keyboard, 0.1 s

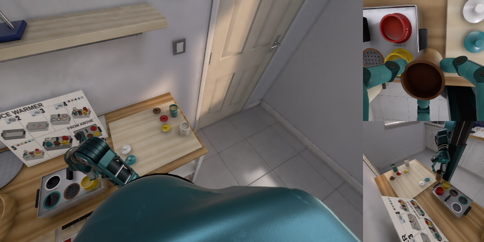R -366 571 175, -20 98 8, 97 21 -10, 50, tips 0 -33 152, 29 17 152, -29 17 151. Base. Camera 1606, 0 82 58, 100 0 0

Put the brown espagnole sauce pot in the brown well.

> a20 s12 q2 x14
